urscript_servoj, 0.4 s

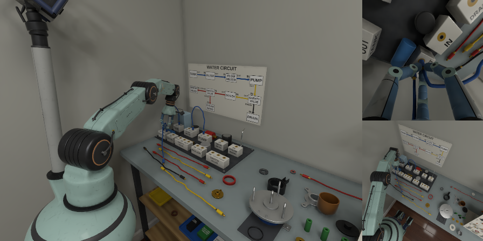R joints -27 63 37 6 84 -158, 545 334 81, -24 6 -97, -97 -9 23, 6, tips 0 -10 147, 9 7 147, -9 6 147. Torso joints 274. Base. Camera -154 -593 590, 62 69 -38, 73 -68 -5
servoj([-0.4742, 1.1028, 0.6412, 0.1019, 1.4607, -2.7649])
rq_move(245)
set_thumb([0.000, -0.010, 0.147])
set_index([0.009, 0.007, 0.147])
set_middle([-0.009, 0.006, 0.147])
set_torso([0.274])
set_base([0.000, 0.000, 0.0000])

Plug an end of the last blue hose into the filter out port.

servoj([-0.4743, 1.0987, 0.6508, 0.1017, 1.4537, -2.7654])
rq_move(210)
set_thumb([0.000, -0.020, 0.147])
set_index([0.018, 0.011, 0.147])
set_middle([-0.017, 0.010, 0.147])
set_base([0.000, 0.000, 0.0001])
